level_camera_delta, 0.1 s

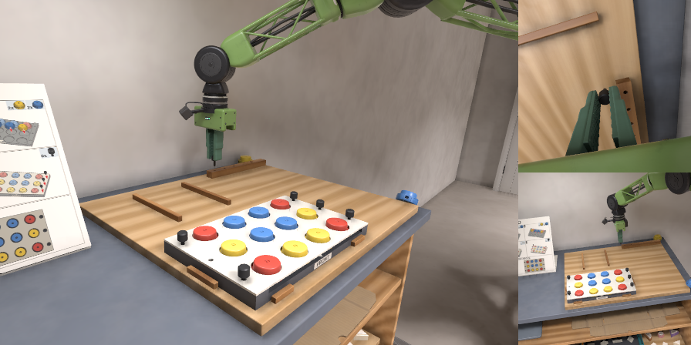R -108 226 885, 0 100 0, -75 0 66, 15. Base. Camera 301, 1 28 96, 100 -5 0

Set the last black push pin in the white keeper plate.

R506499447500500500492 B500500500
